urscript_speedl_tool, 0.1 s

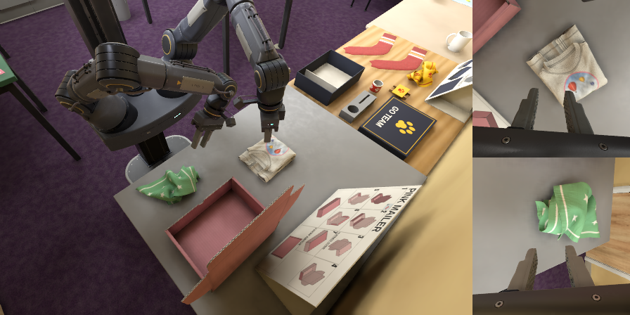R -120 716 527, -40 81 -42, -59 -58 -56, 35. L 109 625 504, 6 100 -3, 0 3 100, 32. Base. Camera 832, 1 83 55, 100 -2 0

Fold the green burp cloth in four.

speedl(in_tool([-0.015, 0.002, 0.079, -0.25, -0.05, 0.06]), a=5) # right
rq_move(174) # right
speedl(in_tool([0.037, 0.019, -0.015, -0.05, -0.06, -0.65]), a=5) # left
rq_move(182) # left
set_base([0.000, 0.000, 0.00])
